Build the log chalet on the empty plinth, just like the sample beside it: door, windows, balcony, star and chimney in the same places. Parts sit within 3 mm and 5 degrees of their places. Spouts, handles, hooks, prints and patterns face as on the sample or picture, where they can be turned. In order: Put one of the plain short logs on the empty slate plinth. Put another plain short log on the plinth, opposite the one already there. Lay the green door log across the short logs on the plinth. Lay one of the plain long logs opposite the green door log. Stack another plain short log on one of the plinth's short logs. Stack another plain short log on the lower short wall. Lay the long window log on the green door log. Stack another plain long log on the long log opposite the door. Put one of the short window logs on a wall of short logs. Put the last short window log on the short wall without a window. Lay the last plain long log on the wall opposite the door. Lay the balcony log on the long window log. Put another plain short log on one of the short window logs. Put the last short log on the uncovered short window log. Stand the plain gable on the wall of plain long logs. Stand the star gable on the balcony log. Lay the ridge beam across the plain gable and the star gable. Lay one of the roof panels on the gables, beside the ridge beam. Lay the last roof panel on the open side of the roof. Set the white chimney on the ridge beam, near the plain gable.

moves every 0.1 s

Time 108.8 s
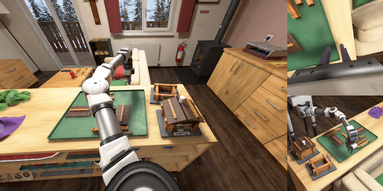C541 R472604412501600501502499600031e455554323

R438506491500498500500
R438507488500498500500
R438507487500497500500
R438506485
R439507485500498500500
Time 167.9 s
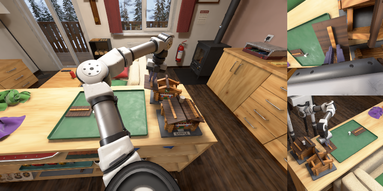C541 R515580381479598501598521496011e462537320

R558479520501503507500
R559480517501503507500
R560482515501503507500
R561488514501503507500
R559497513501503506500
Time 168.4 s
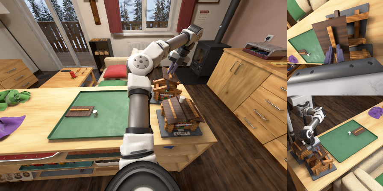C541 R548571390467594503594533491011e498535329

R547520510501502504500
R531539507501501502500
R514545504
R505536501500501500500
R501520500
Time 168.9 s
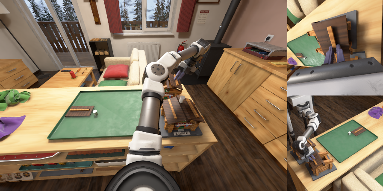C541 R559587392464593504593536490011e512543331

hold
R500501500
hold
hold
R499504500
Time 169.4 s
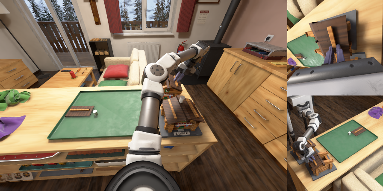C541 R559588392464593504593536490011e511544332

R498508500
R498510500
R498509500
R499507499
R499506500
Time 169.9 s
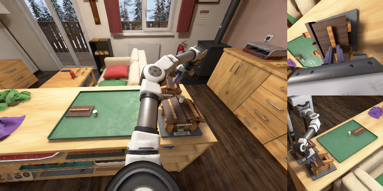C541 R558592392464593504593536490011e510546333

hold
R499501500
hold
hold
hold
R500501500500500500514
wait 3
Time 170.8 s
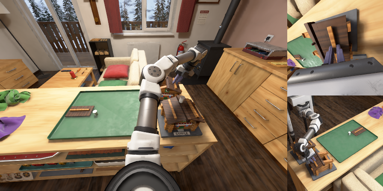C541 R558593392464593504593536490011e509546333

hold
hold
R502493500
R507482500
R508467498
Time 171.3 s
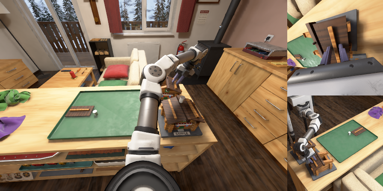C541 R559591392464593504593536490025e511545332

R503455494
R485459491500501500500
R461477488500504499500
R443498487499509498500
R436509487499513497500
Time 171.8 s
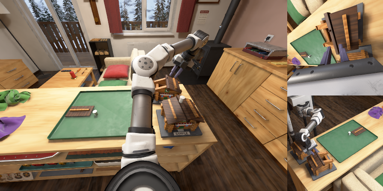C541 R548576388466594507592535484025e497536329

R438513487498516496500
R438513487498516495500
R438513487498517495500
R438513487498517496500e433509472
R439513487497517496500e438513470
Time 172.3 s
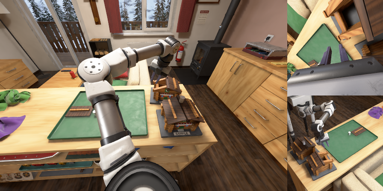C541 R517582382475596514586528458025e460536318

R439514487497517496500e442516467
R439513487497517496500
R439513487497517496500
R439513487496516497500
R439513486496516497500
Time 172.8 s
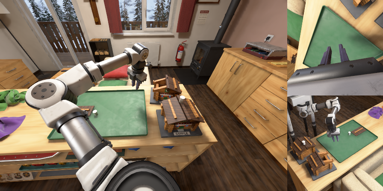C541 R486589376486598515572521433025e434544301

R439513486496517497500
R439513486497517497500
R439513486496517497500
R439512486496517498500
R438512486496517498500
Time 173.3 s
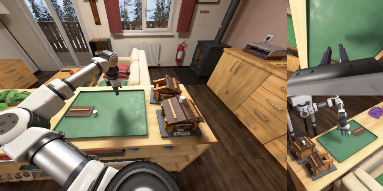C541 R458594370494599512552514416025e419554282

R438513486496517498500
R438513486495517499500
R439513486495518499500e492515482
R438512486496517499500
R438513486496517499500
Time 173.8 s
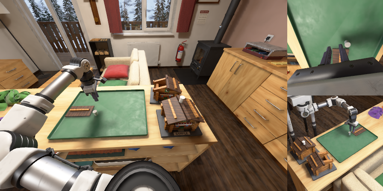C541 R424601363500600506523506403025e414561271

R438513486496515500500
R440515486496513500500
R448516488498509501500
R462518492499505501500
R478514496
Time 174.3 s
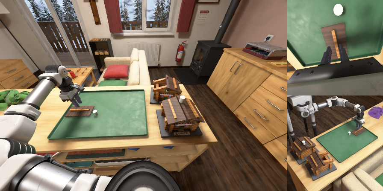C541 R397609357501600501504501400025e413565268

R490507499
hold
R500500500
R501500500
R501501500500501500500
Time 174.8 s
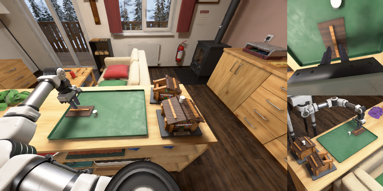C541 R394611356500600501504501400025e413566268

R500507500
R499515500
R499519500
R500519500
R500516500
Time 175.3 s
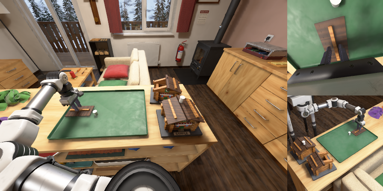C541 R394617356500600501503501400025e412569268

R500513500500500500481
R500508500
R501505500
hold
hold
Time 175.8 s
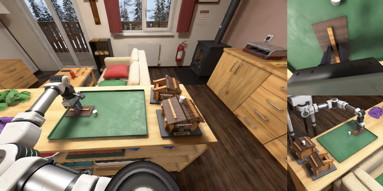C541 R394621357500600501503501400025e412571267

hold
hold
hold
hold
hold
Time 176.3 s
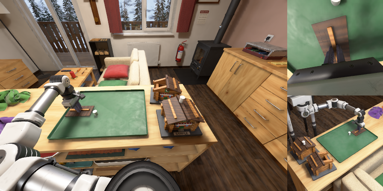C541 R394621357500600501503501400011e412571267

R500487500
R502473501
R514460505500499500500
R530457509499497500500
R546462514497491500500
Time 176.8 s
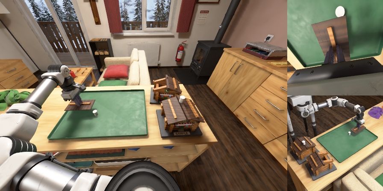C541 R402606359500600500506500400011e413564269

R554470516496486499500e510472520
R559478517495482499500e512474523
R560480517495480499500e513479526
R561482517495479498500e514486529
R561481518495479497500
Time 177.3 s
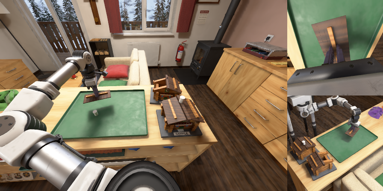C541 R432595367504600492537491408011e419553281

R562482517495479497500
R562481518495479497500
R562482518495479497500
R562481518496479497500
R562482518496479496500
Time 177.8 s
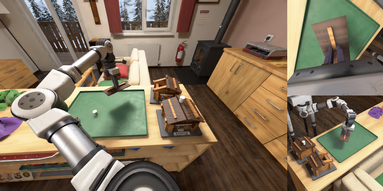C541 R463586375513598487566481428011e429547296

R562482518496479496500
R562482519497479495500
R563481519497480495500
R562481519498480495500
R562481520498479495500
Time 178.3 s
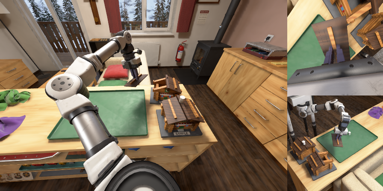C541 R494576384526596487585471456011e443543310

R562482520498479495500
R563483520498479495500
R563489520499481495500
R561499519500483495500
R548521515500488496500
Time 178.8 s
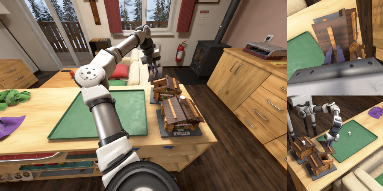C541 R525571393537593495592463486011e458540320

R533539510500493498500
R515545505
R505536502
R499520500
hold
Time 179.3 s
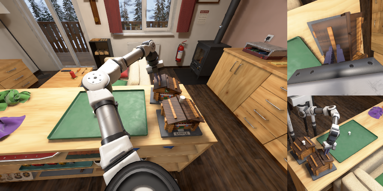C541 R531588395538592496592462490011e459548323

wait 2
R500500500
hold
R501504501
R502507501
R503510501
R502509500
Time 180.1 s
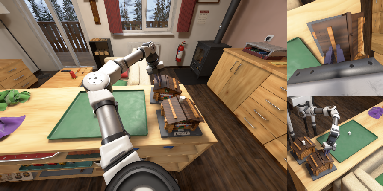C541 R532590396538592496592462490011e459549324

R502508500
R501506500
hold
hold
R500501500500500500514
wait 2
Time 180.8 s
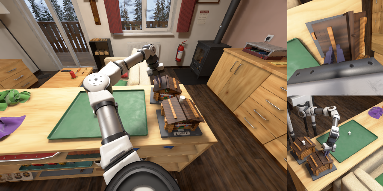C541 R533592396538592496592461490011e459550324

hold
hold
hold
R499498500
R495489500
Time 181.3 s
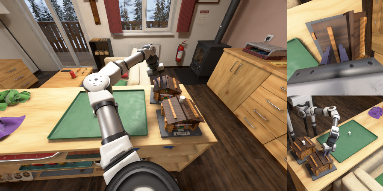C541 R532592396538592496592461490025e459550324

R487480499
R471479493500500501500
R455487485500501502514
R444498478500501504500
R442507475500502505500
